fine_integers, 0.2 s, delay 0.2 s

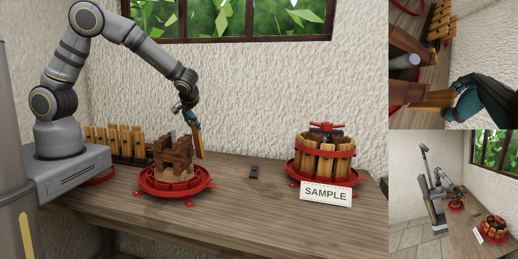R 373 -329 209, 32 -36 -88, 70 71 -3, 35, tips 12 15 104, 21 66 105, 5 60 104. Base. Camera -503 -668 444, 90 35 -26, 37 -93 0
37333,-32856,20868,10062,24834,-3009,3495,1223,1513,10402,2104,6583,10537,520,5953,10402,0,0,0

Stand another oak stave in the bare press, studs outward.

34949,-33543,19867,7849,25116,-2102,2133,1534,2309,10303,1887,5584,10337,519,6103,10503,-5,2,-1
